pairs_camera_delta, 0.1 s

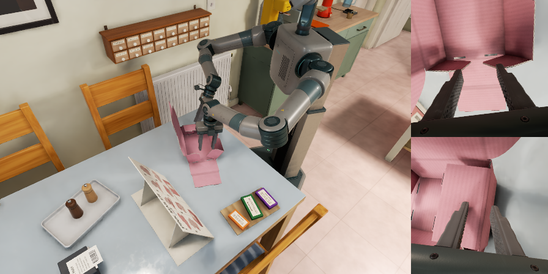R -51 -92 1522, -38 87 31, -22 -42 88, 38. L 5 53 1349, -10 72 68, 97 -9 24, 58. Base. Camera 1100, 2 -71 -70

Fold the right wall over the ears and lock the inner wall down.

R: position x=+0 y=+1 z=+3 rotation rx=+0.5 ry=+0.1 rz=-0.1 grip=-1 | L: position x=+0 y=+0 z=+0 rotation rx=+0.1 ry=+0.4 rz=+0.3 | base forward=+0 left=+0 turn_left=+0.0
